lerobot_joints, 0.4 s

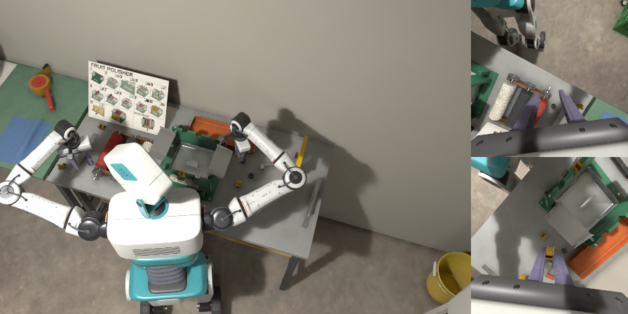R joints 122 69 -100 112 -72 104 -61, 383 -337 212, 0 0 -100, 97 26 0, 18. L joints 135 66 -115 111 -69 99 -123, 386 333 215, 0 0 -100, -26 97 0, 50. Torso joints 351. Base. Camera -607 -212 1832, 52 -6 -85, -8 -100 2
{"right_j1.pos": 122.1, "right_j2.pos": 69.2, "right_j3.pos": -100.0, "right_j4.pos": 112.0, "right_j5.pos": -72.0, "right_j6.pos": 104.2, "right_j7.pos": -60.8, "right_grip.pos": 14, "left_j1.pos": 134.6, "left_j2.pos": 66.4, "left_j3.pos": -115.4, "left_j4.pos": 110.9, "left_j5.pos": -68.5, "left_j6.pos": 99.4, "left_j7.pos": -122.9, "left_grip.pos": 39, "t1.pos": 351.2, "forward.pos": 0.0, "left.pos": 0.0, "turn_left.pos": 0.0}

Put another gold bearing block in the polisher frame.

{"right_j1.pos": 122.2, "right_j2.pos": 69.0, "right_j3.pos": -99.9, "right_j4.pos": 112.0, "right_j5.pos": -71.9, "right_j6.pos": 104.3, "right_j7.pos": -60.7, "right_grip.pos": 0, "left_j1.pos": 134.8, "left_j2.pos": 66.8, "left_j3.pos": -115.3, "left_j4.pos": 111.1, "left_j5.pos": -68.6, "left_j6.pos": 99.5, "left_j7.pos": -123.0, "left_grip.pos": 39, "t1.pos": 351.3, "forward.pos": 11.0, "left.pos": -0.3, "turn_left.pos": -8.9}
